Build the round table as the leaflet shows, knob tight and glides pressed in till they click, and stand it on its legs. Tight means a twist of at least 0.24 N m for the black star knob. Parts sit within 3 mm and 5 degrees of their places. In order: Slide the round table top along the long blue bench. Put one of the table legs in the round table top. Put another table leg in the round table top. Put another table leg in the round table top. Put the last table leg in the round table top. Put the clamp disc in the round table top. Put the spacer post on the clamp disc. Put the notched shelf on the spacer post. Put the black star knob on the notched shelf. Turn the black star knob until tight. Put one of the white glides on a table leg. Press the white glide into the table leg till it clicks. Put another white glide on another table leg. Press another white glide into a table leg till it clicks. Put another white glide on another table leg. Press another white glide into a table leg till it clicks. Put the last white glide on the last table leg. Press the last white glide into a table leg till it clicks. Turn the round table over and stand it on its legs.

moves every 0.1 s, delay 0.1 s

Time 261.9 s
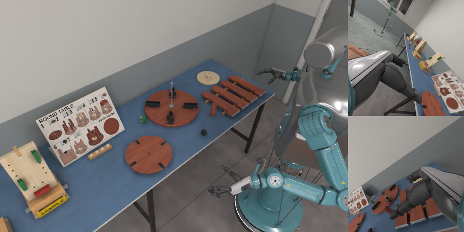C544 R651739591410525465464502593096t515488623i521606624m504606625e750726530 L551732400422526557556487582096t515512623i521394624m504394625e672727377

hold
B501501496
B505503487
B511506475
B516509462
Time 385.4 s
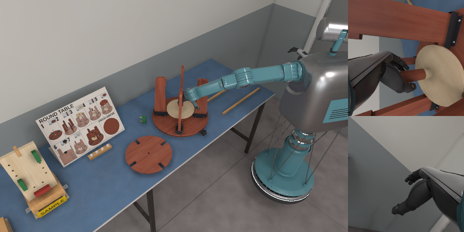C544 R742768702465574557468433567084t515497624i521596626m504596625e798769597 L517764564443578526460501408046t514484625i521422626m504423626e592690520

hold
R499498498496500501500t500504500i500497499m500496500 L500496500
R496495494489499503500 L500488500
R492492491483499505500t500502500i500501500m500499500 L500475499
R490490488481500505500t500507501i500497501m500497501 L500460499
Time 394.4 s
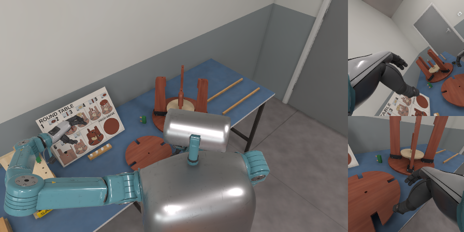C544 R507780474445582515529502596075t515502624i521592625m504592625e587772415 L402711443541574553463566435075t515499625i521409626m504408626e398666344

R499523498 L529545521495489496500
R500515499 L529545522494489496500
R501506500 L529544523493489497500
L528543524491490497500
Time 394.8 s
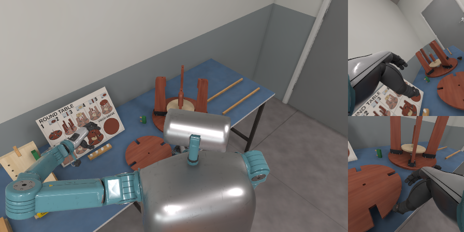C544 R506789473445582514529502596075t515502624i521592625m504592625e588773411 L414730452537576554478563426075t515499625i521409626m504408626e393677347

R500500500 L527541525489492497500
L521531521491494497500
L514520515493496498500
Re500500501 L510514512494498499500e497515516
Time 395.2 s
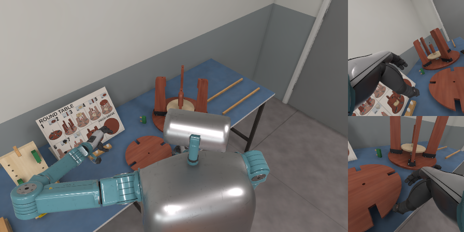C544 R506789473445582514529503596075t515502624i521592625m504592625e588773410 L425747462535581547490552415075t515499625i521409626m504408626e387697356

L508514512494498499500e497518514
Re501500500 L507514512494498499500e499527511
L507516515493498498500e503545512
L510526523488499496500
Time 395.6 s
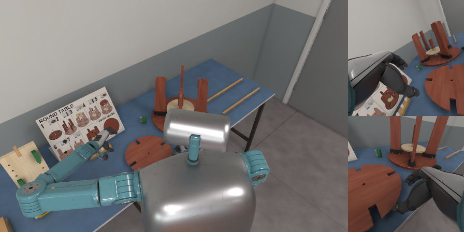C544 R506789473445582515529502596075t515502624i521592625m504592625e588773411 L429753467535585540494545411075t515499625i521409626m504408626e387708361

L511533530483500494500
L512531534482503494500
L507530532482504494500
L502528529483506493500
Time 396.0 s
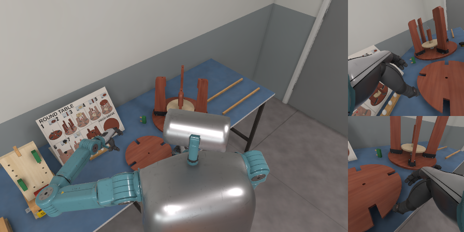C544 R506789473445582515529502596075t515502624i521592625m504592625e588773411 L433765477541588522496526404075t515499625i521409626m504408626e392728373

L499528526484507492500
R500500500500499501500 L497530524485507491500
L497533519487506492500
R500500500500500500500 L498538511493504496500
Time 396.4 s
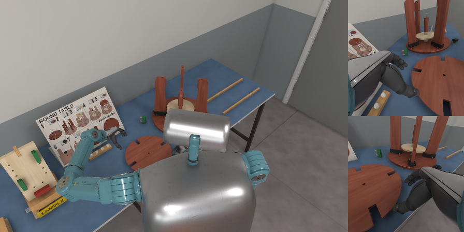C544 R506789473445582514529503596075t515502624i521592625m504592625e589773411 L434777487553585496487504401075t515499625i521409626m504408626e401737393

R500500500 L498535504497501499500
L498522500
hold
hold
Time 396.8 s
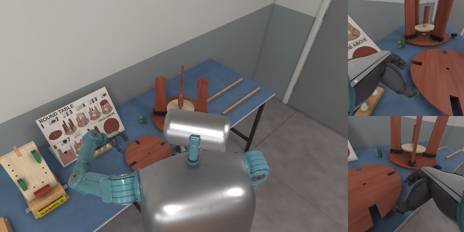C544 R506789473445582514529503596075t515502624i521592625m504592625e589773411 L433789489557582488484497401075t515499625i521409626m504408626e408742401

hold
R500505500 L500505500
R500510500 L501509500
R500513500 L501512500
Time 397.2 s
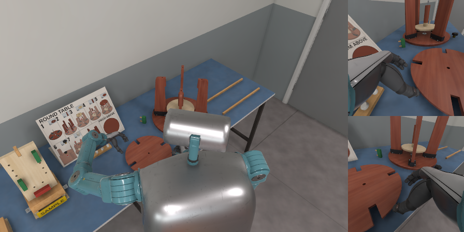C544 R506790473444582514529502596075t515502624i521592625m504592625e589773410 L433790489556582488484497401075t515499625i521409626m504408626e408742401

R499513500 L500513500
R499512500 L501513500
R499510501 L502511499
R497506501e499499502 L503506499
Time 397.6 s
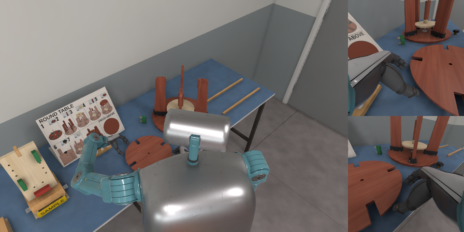C544 R506796473445582514528503596075t515502624i521592625m504592625e589773409 L434796489556582488484497401075t515499625i521409626m504408626e411744402

R494503501e496499504 L506502499
R492500502 L508500499
R492500502 L507500498
R492499502 L507500498i500499500
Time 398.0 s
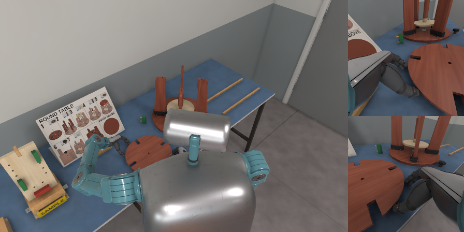C544 R504797473445582514529502596075t514501624i521592625m504592625e587773410 L436797489556582489484497401075t515499625i521409626m504408626e411745401

R491499501 L509500498t501496500i500502500m500502500
R492500501 Lt502492500i501505500m500503499
Rt506501501 Lt504491501m500503500
Rt507502501i503499501 Lt504493501m500501500
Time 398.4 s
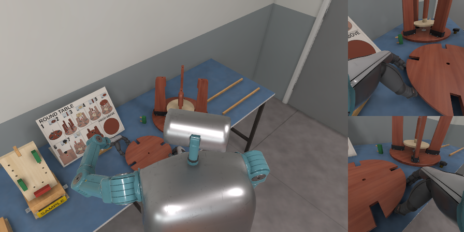C544 R502797474445582515529502596077t510500624i519593625m504592625e586773410 L437796489556582489485497401072t511496624i519407625m504411625e410745400

Rt508502501 Lt504496501i502505501m500499500
Rt509503501 Lt504498501i502504501
R495498500t510503501i504498501 L507500499t505499500i503503500m500498500
R495495500t511503501 L507496499t505499500
R495483500t511503501i505497501 L507485499
R494466500t511502500e493498512 L507468498i503503501
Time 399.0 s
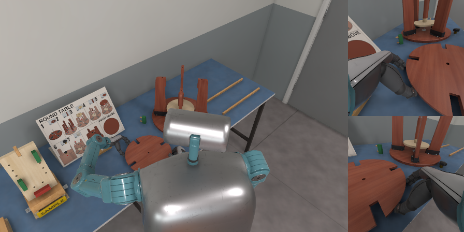C544 R502796474446583514529502596076t512501624i520593626m504592625e586773410 L437796489555583489485497401074t510497624i518407625m504409625e410744400

R494454500t508502500i503499500e494493525 L507456498t505500501
R494449500t504505501i500497500m500498500e491491528 L507452499i503503501
R495448500t503508501i500495500e485492524 L508451499
R495448500t504505501i501496500e480492522 L507450498
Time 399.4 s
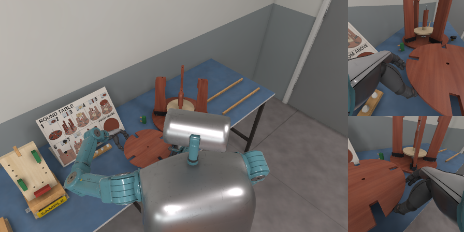C544 R502778474445582515529502596075t511502624i520594625m504591625e582770420 L437778489555583489485497401075t510497624i518407625m504409625e404737398

R496449503500498501500t505503501i502497501e478490524 L506450498500500498500t505499500
R496449507500496501500t506502501i502497501m500501500e480486529 L506450499500499498500t505497500i503504501
R498451512500493501500t506501501e491477541 L506452498500496499500
R499453518500490501500e505467551 L506454497500493499500t505498501
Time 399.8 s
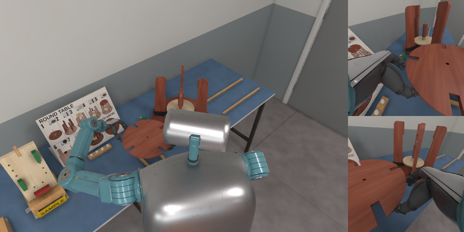C544 R502758476445582513527503596074t509503624i518595625m504591625e576764432 L437757489556582491488498401074t510497624i518406625m504409625e399730398

R500455525501487501500t506503500i503496500m500499500e514460552 L507457497500490499500t505499501i503503501
R500458530500485501500t506506501i503494501e513462542 L507459497500488499500t505500501
R499461533500484501500t506507501m500498500e507467532 L509462497500487499500
R498464536500482501500t506505501i503495501m500499500 L509465496500485499500t505499500
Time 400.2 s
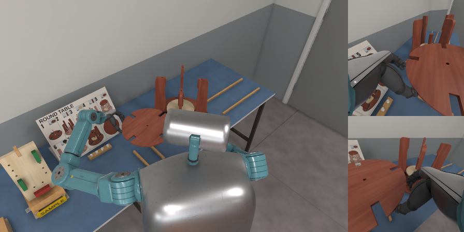C544 R504741487444583503510503599073t509504624i518594625m504590625e581749450 L437740488556583501505498400074t510497624i518406625m504409625e396723396

R497466538500481501500t507502501i503496501m500501500 L511468496500484498500t505496500i503505500m500501500
R496467539501480502500 L513469497500483498500t505495501i503506501
R494468540501480502500t507501500 L514470497500483499500t505496501i503505501
R492469540501480502500 L515470498501482499500t505498501i503504501
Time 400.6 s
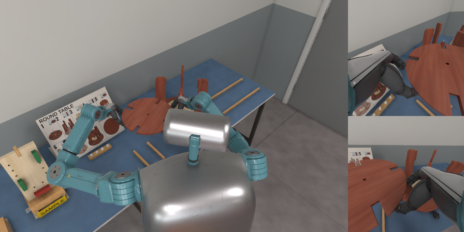C544 R504727503445582488484503599074t509504624i518595625m504590625e581736459 L439727487555582515530497405073t510496624i518406625m504410625e394719396

R490469539500480501500t506503500 L517469499501482499500t505499500m500499500e504487516
R489469538500479501500t506502501e485447519 L518469500501482499500t505500500i503504500
R490475528501484502500t506501501e488454514 L516476500501486499500i503503500
R493486513501492502500t506500501 L511488501
